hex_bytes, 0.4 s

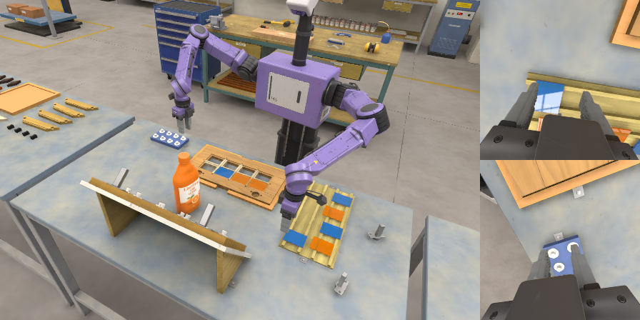R -229 757 1209, 0 100 0, -58 0 -81, 35. L 201 797 696, 0 100 0, 46 0 89, 67. Base. Camera 865, 2 61 79, 100 -4 0

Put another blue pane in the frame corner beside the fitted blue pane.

800800800800800800A176F97878F18008008004A6800800800
